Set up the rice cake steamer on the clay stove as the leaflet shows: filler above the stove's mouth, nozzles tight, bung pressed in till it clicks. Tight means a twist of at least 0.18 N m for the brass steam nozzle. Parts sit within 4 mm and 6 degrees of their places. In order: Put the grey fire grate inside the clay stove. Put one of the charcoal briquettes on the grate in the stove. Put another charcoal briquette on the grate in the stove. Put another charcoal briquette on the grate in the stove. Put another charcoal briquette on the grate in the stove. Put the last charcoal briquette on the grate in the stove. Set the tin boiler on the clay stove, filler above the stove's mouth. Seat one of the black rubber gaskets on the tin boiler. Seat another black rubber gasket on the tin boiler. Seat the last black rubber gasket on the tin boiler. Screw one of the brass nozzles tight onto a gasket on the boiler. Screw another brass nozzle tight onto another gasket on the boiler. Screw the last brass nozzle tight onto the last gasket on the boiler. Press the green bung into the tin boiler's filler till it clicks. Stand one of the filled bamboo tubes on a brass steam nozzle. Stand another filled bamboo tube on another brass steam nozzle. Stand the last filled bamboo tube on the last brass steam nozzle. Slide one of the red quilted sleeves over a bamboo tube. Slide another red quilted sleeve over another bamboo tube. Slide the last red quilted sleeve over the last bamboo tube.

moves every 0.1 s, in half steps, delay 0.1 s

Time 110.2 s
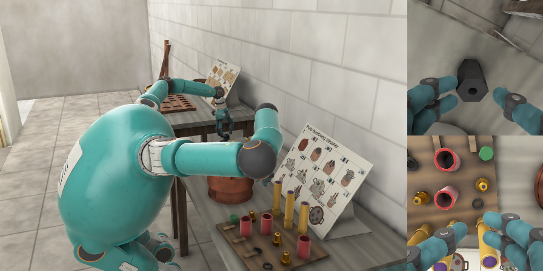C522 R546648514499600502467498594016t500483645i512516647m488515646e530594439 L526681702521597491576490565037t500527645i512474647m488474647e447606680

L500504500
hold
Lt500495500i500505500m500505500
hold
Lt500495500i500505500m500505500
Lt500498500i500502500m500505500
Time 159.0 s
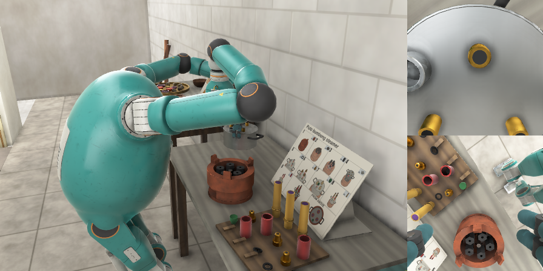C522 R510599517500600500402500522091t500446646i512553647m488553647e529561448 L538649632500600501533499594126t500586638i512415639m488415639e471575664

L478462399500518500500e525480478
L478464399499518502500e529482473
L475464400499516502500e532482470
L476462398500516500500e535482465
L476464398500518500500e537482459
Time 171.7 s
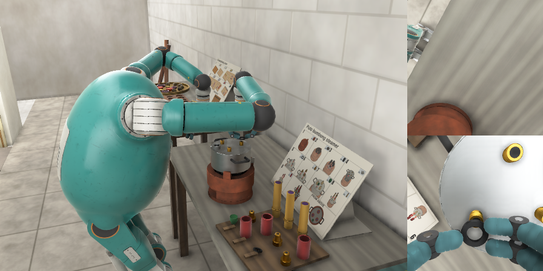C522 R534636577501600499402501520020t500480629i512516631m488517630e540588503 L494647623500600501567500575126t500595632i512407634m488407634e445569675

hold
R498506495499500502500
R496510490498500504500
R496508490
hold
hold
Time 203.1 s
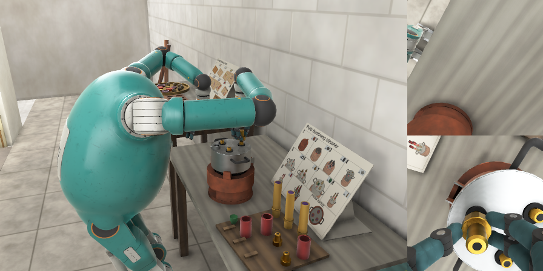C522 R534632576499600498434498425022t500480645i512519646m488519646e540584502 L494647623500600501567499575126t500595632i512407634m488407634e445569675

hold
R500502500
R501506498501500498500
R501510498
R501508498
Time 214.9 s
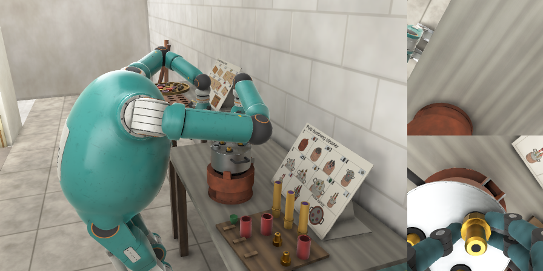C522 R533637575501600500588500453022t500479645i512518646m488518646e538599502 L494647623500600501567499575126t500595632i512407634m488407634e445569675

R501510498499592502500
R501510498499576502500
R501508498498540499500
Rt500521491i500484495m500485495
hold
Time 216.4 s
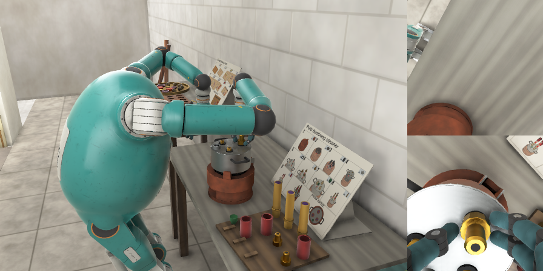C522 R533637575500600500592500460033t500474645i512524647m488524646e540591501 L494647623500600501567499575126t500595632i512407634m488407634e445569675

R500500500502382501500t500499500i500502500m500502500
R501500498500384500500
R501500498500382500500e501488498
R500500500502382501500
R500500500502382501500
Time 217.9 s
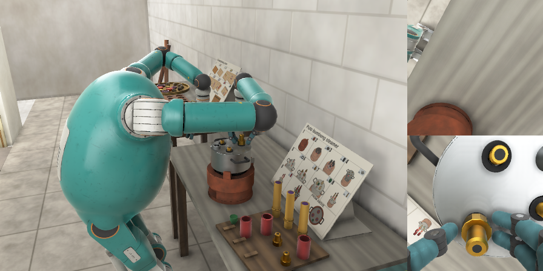C522 R534637575499600500404499528036t500473645i512526647m488526646e541587500 L494647623500600501567499575126t500595632i512407634m488407634e445569675

R502500501502384501500e500492500
R500500500502382501500
R500500500503382499500
R497502501503382499500t500504500i500495500m500496500
R499500502500384500500t500505500m500495500
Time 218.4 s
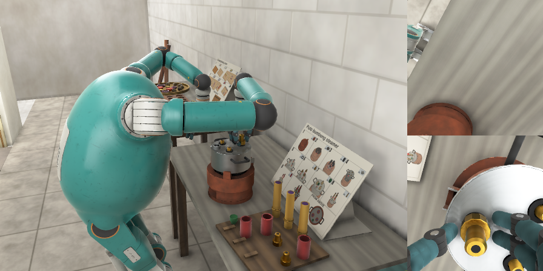C522 R534637575499600500431500428036t500473645i512526647m488526646e541586500 L494647623500600501567500575126t500595632i512407634m488407634e445569675

R500500500500392500500i500495500
R500500500500432500500t500505500i500494500m500495500
R498502499500474500500t500499500i500495500m500495500
Ri500498500m500499500
Rt500509497i500494498m500495498
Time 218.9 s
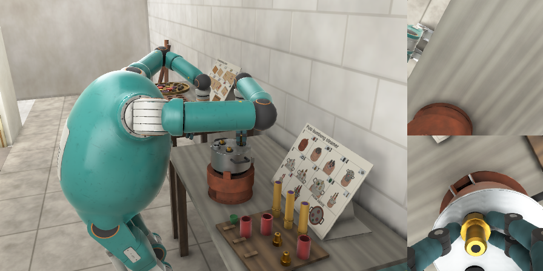C522 R533637575499600499487499401027t500476646i512519647m488520647e541586501 L494647623500600501567500575126t500595632i512407634m488407634e445569675

Rt500518494i500489496m500490497
Rt500524491i500484494m500485495
R500500500500506500500m500486495
R501504498500538500500i500483494m500485495
R501506498500572500500t500519492i500485494m500487495
R501510498500588500500t500516494i500487495m500489496
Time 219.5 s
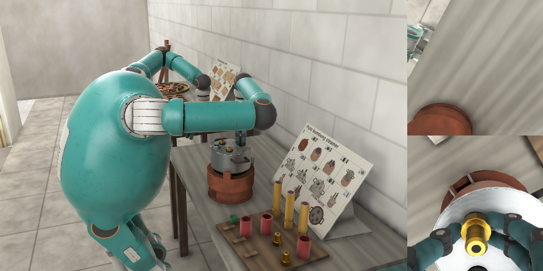C522 R533637575499600500475500403023t500479645i512518647m488519646e541586501 L494647623500600501567500575126t500595632i512407634m488407634e445569675

R500510500498590499500t500518493i500486495m500487496
R500510500497590501500t500521491i500484494m500485495
R501508498497592501500
R501508498498592499500
R500510500498592499500
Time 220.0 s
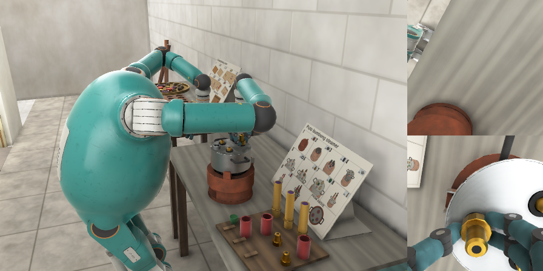C522 R534637575499600500412499452023t500479645i512518646m488519646e540588501 L494647623500600501567500575126t500595632i512407634m488407634e445569675

R500510500499592502500i500483494
R500508500499592502500
R500508500498592499500
R500508500498592499500
R500508500499592502500
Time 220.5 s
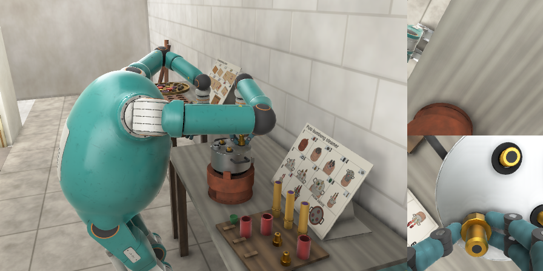C522 R534637575499600500406499534022t500479645i512518646m488519646e540590501 L494647623500600501567500575126t500595632i512407634m488407634e445569675

R500506500499592502500
R500506500498592499500
R500508500498592499500
R500508500498592499500
R502508501498590499500
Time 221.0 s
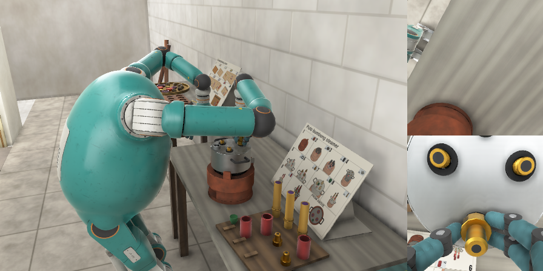C522 R534637575499600500463499593022t500479645i512518646m488519646e540593501 L494647623500600501567499575126t500595632i512407634m488407634e445569675

R502508501499590502500
R500508500499592502500
R500508500498594499500
R502508501498592499500
R502508501500592500500
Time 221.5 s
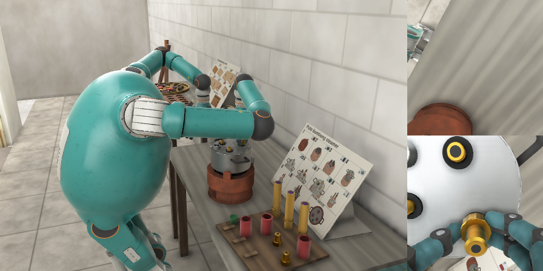C522 R533637575499600500544500590022t500479645i512518646m488518646e539595501 L494647623500600501567499575126t500595632i512407634m488407634e445569675

R503508499500592500500
R503508499497592501500
R501508498497592501500
R501508498498592499500
R503508499498592499500
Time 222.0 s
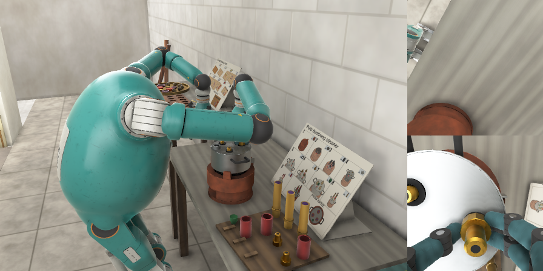C522 R533638575500600501596500527022t500479645i512518646m488518646e539598502 L494647623500600501567499575126t500595632i512407634m488407634e445569675

R503508499498592499500
R503508499499592502500
R503510499499592502500
R503510499498592499500
R503508499498592499500
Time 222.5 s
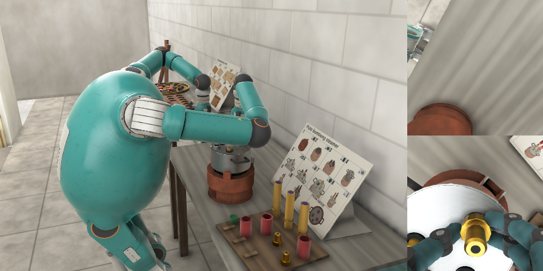C522 R533638575500600500584500446022t500479645i512518646m488518646e537602503 L494647623500600501567499575126t500595632i512407634m488407634e445569675

R503508499499576502500
R503508497499540502500
hold
hold
R501506498t500517493i500487495m500488496e502492494
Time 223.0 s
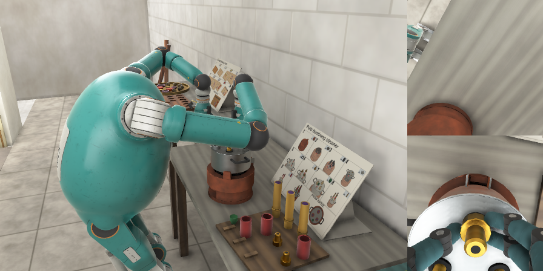C522 R533638575500600500547500412022t500479645i512518646m488518646e536605504 L494647623500600501567499575126t500595632i512407634m488407634e445569675

R501504498t500507498i500495499m500495499e505486493
Rt500499500i500501500m500501500e505486493
R500502500500492500500t500498500i500502500m500502500e508478492
R500498500500450500500t500498500i500503500m500503500e517438486
R500494500500406500500t500497500i500504500m500504500e519414482
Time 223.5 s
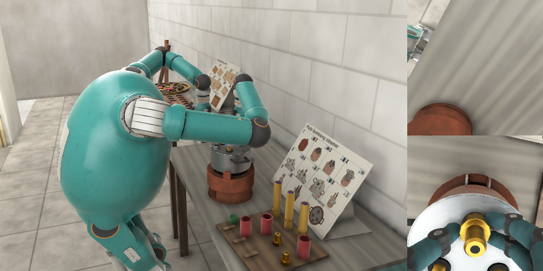C522 R533638575500600500549500413026t500477645i512520646m488520646e538601503 L494647623500600501567500575126t500595632i512407634m488407634e445569675

R500494500502386501500
R498498499502382501500i500504500m500503500e503476493
R499502497499382502500m500502500
R501498498500380500500m500502500
R501500498500380500500i500501500
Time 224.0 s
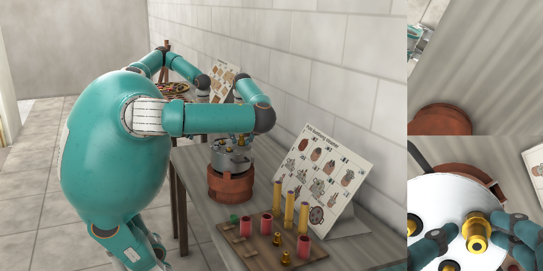C522 R533637575500600500600500493034t500474645i512525646m488524646e540588501 L494647623500600501567499575126t500595632i512407634m488407634e445569675

R501500498502380501500t500499500
R500500500499380502500
R500502500499380502500
R502502501500382500500e501490498
R503502499500380500500
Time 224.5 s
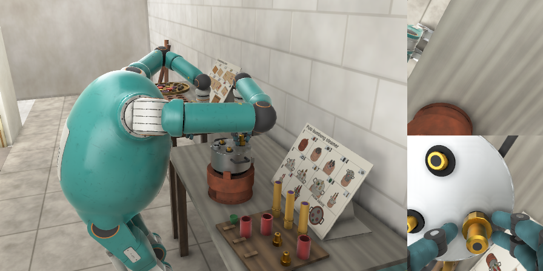C522 R533637575500600499551501586036t500473645i512526646m488525646e540588500 L494647623500600501567499575126t500595632i512407634m488407634e445569675

R500498500500380500500
R500500500499380502500
R502500501501380503500
R502500501502380501500t500504500i500496500m500497500
R502500501500382500500i500495500m500496500
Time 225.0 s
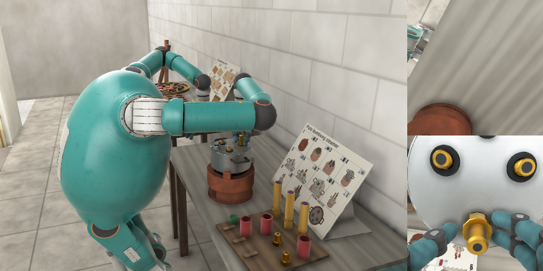C522 R534637574500600500445500584036t500473645i512526646m488525646e540587500 L494647623500600501567500575126t500595632i512407634m488407634e445569675

R499500502500388500500t500505500e501490503
R499502502500430500500t500504500i500495500m500496500
R500502500500474500500t500504500i500495500m500496500
R500500500t500499500i500499500m500499500
Rt500507498i500495498m500496499
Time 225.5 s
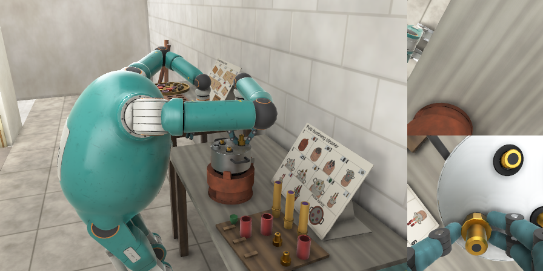C522 R534637575500600500403500523026t500478646i512520647m488521646e541585500 L494647623500600501567500575126t500595632i512407634m488407634e445569675

Rt500516494i500489496m500490497
Rt500522491i500484494m500485495
R500500500500506500500t500523489i500482493m500483493
R500504500500536500500t500524488i500480492m500481492
R498510499500570500500t500526488i500479492m500480492
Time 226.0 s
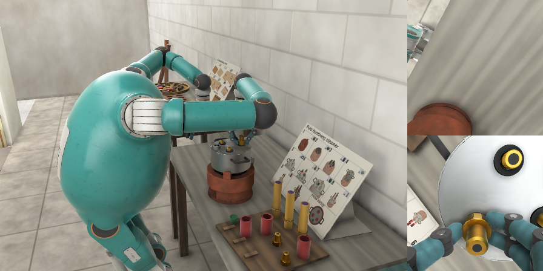C522 R534637575500600499403500525022t500480645i512519646m488520646e541586500 L494647623500600501567500575126t500595632i512407634m488407634e445569675

R498512499500586500500
R500514500500588500500
R500512500500588500500
R500512500497590501500
R500512500497590501500
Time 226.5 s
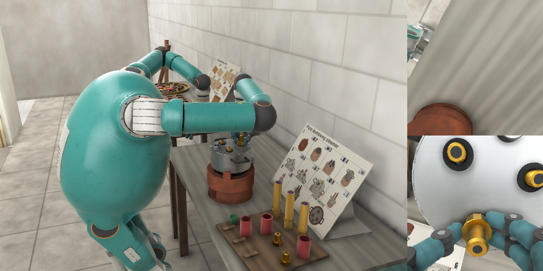C522 R534637574500600501444499583022t500481644i512519646m488519646e541587500 L494647623500600501567499575126t500595632i512407634m488407634e445569675

R500512500499590502500
R501510498499588502500
R501510498499588502500
R500512500498590499500
R500512500498590499500
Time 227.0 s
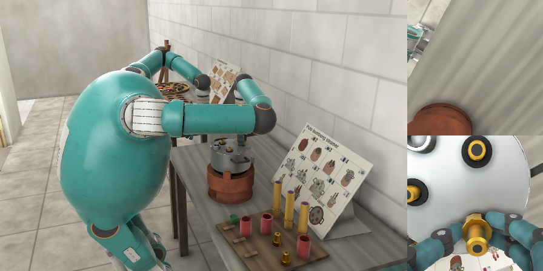C522 R533637574499600501523499597022t500481644i512519646m488519645e540590500 L494647623500600501567500575126t500595632i512407634m488407634e445569675

R501510498499588502500
R503510499499588502500
R503512499497588501500
R501512498498576499500
R501512498500552500500
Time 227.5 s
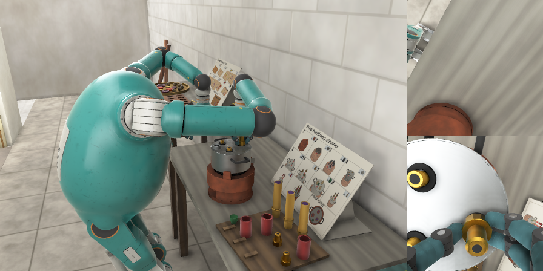C522 R533638575499600502586500550022t500480644i512519646m488519645e540592500 L494647623500600501567499575126t500595632i512407634m488407634e445569675

R503512499499536502500
R503512499499532502500
R501512498497532501500
R501512498497530501500
R501512498499530502500
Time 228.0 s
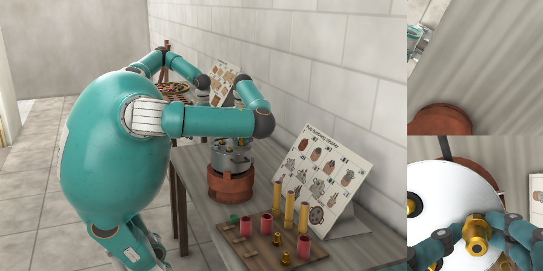C522 R533638575500600502599500514021t500480644i512518646m488519645e540593500 L494647623500600501567499575126t500595632i512407634m488407634e445569675

R501512498500530500500
R501512498498532499500
R501512498497532501500
R502512496499526502500
R502512496499518502500
